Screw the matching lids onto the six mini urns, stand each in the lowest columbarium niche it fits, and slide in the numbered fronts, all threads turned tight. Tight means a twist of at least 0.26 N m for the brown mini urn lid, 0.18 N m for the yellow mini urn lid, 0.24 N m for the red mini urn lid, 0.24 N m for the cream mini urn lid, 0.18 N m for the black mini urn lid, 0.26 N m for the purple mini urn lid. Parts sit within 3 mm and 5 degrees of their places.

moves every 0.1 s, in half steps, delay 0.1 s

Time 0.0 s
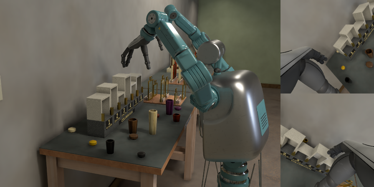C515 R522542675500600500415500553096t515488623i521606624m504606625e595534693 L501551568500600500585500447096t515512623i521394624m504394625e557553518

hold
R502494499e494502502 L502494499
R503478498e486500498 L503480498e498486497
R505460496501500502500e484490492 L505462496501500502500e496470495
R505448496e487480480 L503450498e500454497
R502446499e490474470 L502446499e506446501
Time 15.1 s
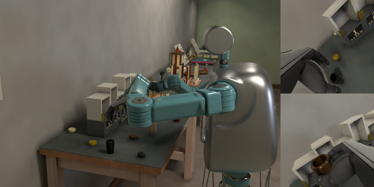C515 R498602642418537456452500588044t515517624i521576625m504576625e601615686 L483621581500600500595500469066t515494625i521413626m504413625e504583501

R527554595502510499500e593470532 L532548578
R531552597500510500500e588466526 L534548580
R535544599500512500500e583460522 L534548580
R540536598500516500500e573454520 L532548578
R543526596500518500500e563448517 L530544572
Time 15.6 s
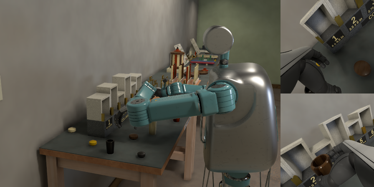C515 R506615668415538464461500592044t515517624i521576625m504576625e623605693 L491634602500600500595500469066t515494625i521413626m504413625e506589523

R542520588500516500500e553456510 L527542565
R531510567500512500500e540474502 L519530548
R520506543500510500500e526494498 L512518529
R510502520e512502496 L504508512
hold
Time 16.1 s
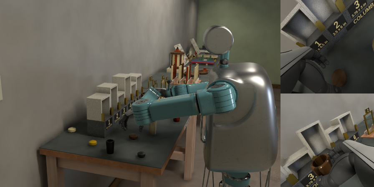C515 R514619686411537474472500596044t515517624i521576625m504576625e633598694 L496642615500600500595500469066t515494625i521413626m504413625e510593534

R500500500
hold
hold
L501508502t500496500i500503500m500504500
L501518502
L502532499t500496500i500504500
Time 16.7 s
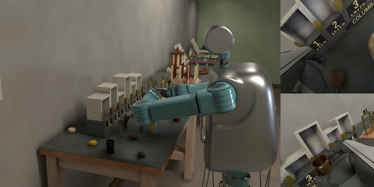C515 R514619687411537475472500596044t515517624i521576625m504576625e633599694 L496644615500600500595500469061t515491625i521415626m504416625e510594534

L502538499t500492500i500505500m500503500
L500536500t500499500i500501500m500501500
L500524500
L500514500m500499500
hold
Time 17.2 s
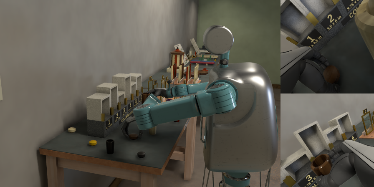C515 R514619686411537475472500596044t515517624i521576625m504576625e633599694 L496652615500600500595500469056t515489625i521417626m504418625e511598534

L500500500
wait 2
Lt500495500i500504500m500505500
L500500500500498500500
Li500504500m500505500
Lt500496500i500505500m500505500
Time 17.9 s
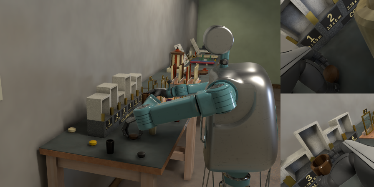C515 R514619686411537475472500596044t515517624i521576625m504576625e633599694 L496652615500600500595500470049t515485625i521421626m504422625e511598534

Lt500496500i500505500m500505500
R499498498 L500498500t500496500i500506500m500505500
R494496489 L500484500t500498499i500503499m500501499
R486492475 L499468498t500491499i500506499m500502499e490480497
R472484451 L497454487500494500500t501485497i500509498m500503499e487472493
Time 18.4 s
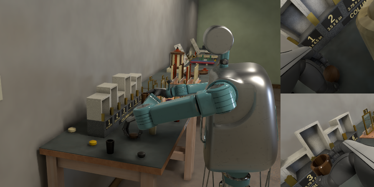C515 R513618684411537475473500596044t515517624i521576625m504576625e631601694 L496648615500600500595500470044t515484624i521425625m504425625e511596534

R461478429500498500500 L497446472500484500500t501483497i500510498m500504499
R454474414 L496450455500472500500t501483497i499511498m500506499
R452474408500498500500t502517497i500490499m500494498e410566465 L495462444500466500500
R448478406501496502500e404556460 L493470438500462500500
R448482406501494502500e404548453 L493470435499460498500e488480474
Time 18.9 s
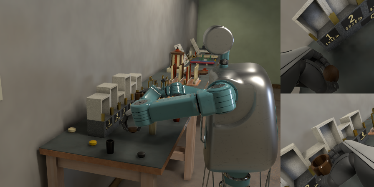C515 R501612662411537473471500596044t515517624i521576626m504576625e610618686 L495637603500600501600500494042t515483624i521425625m504426625e508592528

R448490406500494500500e409542447 L493470435499460498500e485460474
R448500406500492500500e418536442 L493468435500460500500e485450474
R453512405500490500500e431530442 L493468435500460500500e487448473
R457524404500488500500e443526443 L493470435497460500500e488446474
R463530405498488501500e456524446 L491470436497460500500e491444474
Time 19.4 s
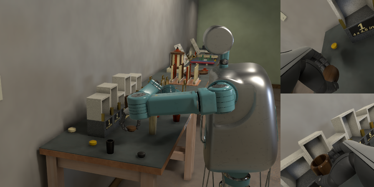C515 R489613636414538466464499593044t516517624i521576626m504576625e590627670 L494629586500600501595500530042t515483624i521425625m504426625e504580521

R470536405498486501500e464524447 L493468438499462498500e494444472
R478540406500486500500e477522450 L494470439499462498500e495446471
R487544404500484500500e482522451 L496472442499464498500e499446473
R494546404500484500500e488522451 L496472445500466500500e502444473
R499546403500484500500e489522450 L494472446500466500500e505444474
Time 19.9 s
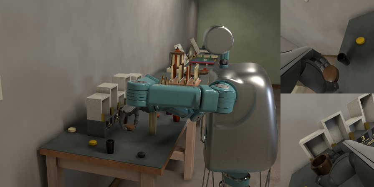C515 R484624611419537455452499588044t516517624i521576626m504576625e584633657 L492621570500600501580500560042t515483624i521425625m504426625e503566513

R503540402500486500500e491518449 L495470448499466498500e506442475
R507536401499486498500e491516446 L498470448497466500500e510444477
R512532400499488498500e493516445 L498470448498466501500e512450476
R513530399500488500500e493514442 L498474451500466500500e511456474
R515528398500488500500e494512439 L498482458499472498500e511464479
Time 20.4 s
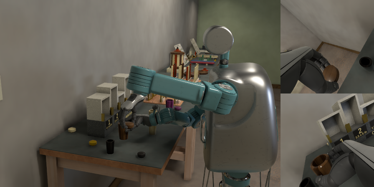C515 R486633587424537447443500582044t516517624i521576626m504576625e582637645 L492614557499600500560500580042t515483624i521425625m504426625e505554508

R517524397500488500500e493508438 L498494468499478498500e510470487
R518522395500490500500e493506435 L499518483500486500500e506482498
R518520398500490500500e483498445 L500540493500492500500e502492509
R516518412500492500500e469486463 L500552497e499500516
R512518433500494500500e464478480 L500552500e497510515
